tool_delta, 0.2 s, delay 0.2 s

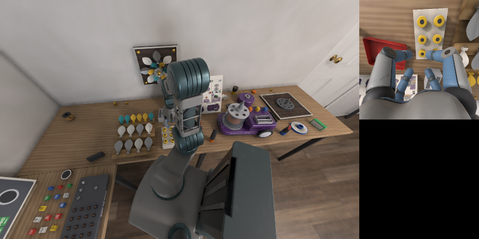R -52 651 484, 1 100 -1, -79 1 62, 51, tips 0 -35 157, 35 0 157, 0 35 157, -35 0 157. Base. Head -69 52. Camera 782, 0 79 62, 100 0 0

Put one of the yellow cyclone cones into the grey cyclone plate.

R508509519499500500501t500499500i501500500m500500500 B500500500
